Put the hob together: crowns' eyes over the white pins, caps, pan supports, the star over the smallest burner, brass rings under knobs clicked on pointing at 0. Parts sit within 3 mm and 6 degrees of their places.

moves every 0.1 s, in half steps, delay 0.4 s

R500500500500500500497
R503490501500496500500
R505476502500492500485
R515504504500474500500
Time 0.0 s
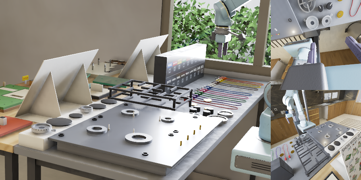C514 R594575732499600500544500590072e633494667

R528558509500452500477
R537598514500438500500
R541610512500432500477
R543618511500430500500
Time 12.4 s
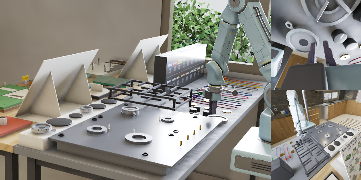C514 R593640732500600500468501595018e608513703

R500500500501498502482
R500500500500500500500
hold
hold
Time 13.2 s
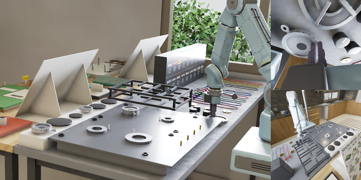C514 R592643732500600500467500594005e606515707

R500476500
R497450495500502500500e509468454
R484428474500514500500e505454425
R467420452500526500500e505452405
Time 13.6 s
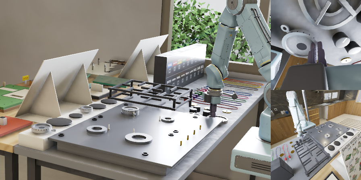C514 R592643732500600500467500594005e606515707

R455420435500532500500e508454397
R447420423500536500500e514460397
R443424419499540498500e522466404
R444432418499542498500
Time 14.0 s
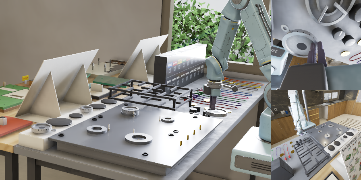C514 R590631728500600500474500597005e608509697

R440442413500544500500
R435456407500548500500
R431472402500550500500
R430484400498550501500
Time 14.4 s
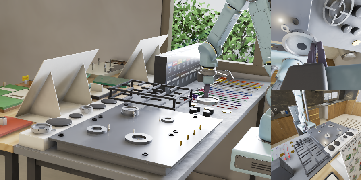C514 R579614711500600500502500600005e611500675

R431494398498552501500
R431500398498552501500
R430500400500550500500
R429498398501552502500
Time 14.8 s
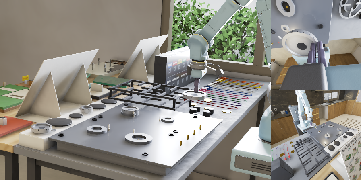C514 R565606690500600501537499593005e615497662

R431500398499552503500
R432502401498550501500
R430510400498550501500
R430520400501548502500
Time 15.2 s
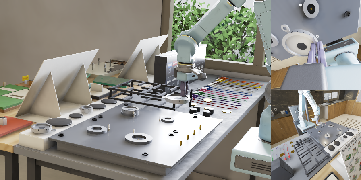C514 R550606668501600501570499572005e608499654

R434532405499544503500
R439544411498538501500
R443548420498534501500
R453546431501528502500
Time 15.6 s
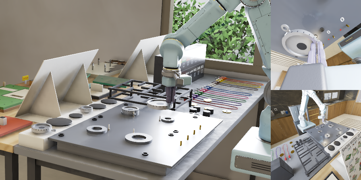C514 R535607645501600501591499540005e599503644

R471538461501518502500
R484534481
R494520496499502503500
hold
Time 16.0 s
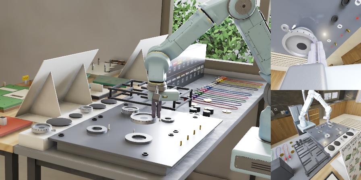C514 R522617626501600500599499514005e586513630

hold
hold
hold
hold
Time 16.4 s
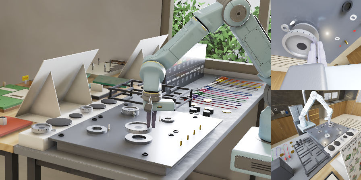C514 R519623622500600500600500508005e581519625

hold
R502510499496500502500
R504522498495502504500
R504526498
R502522499
R500520500
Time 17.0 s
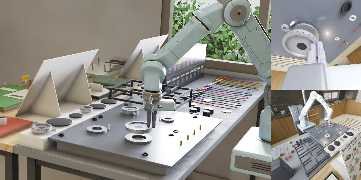C514 R519623622500600500600500508005e581519625

R501518502
R500510500
R500502500
hold
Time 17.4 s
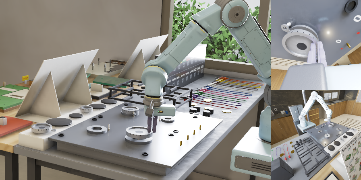C514 R520628622498600498600502507005e579520625

hold
R500502500500500500512
hold
hold
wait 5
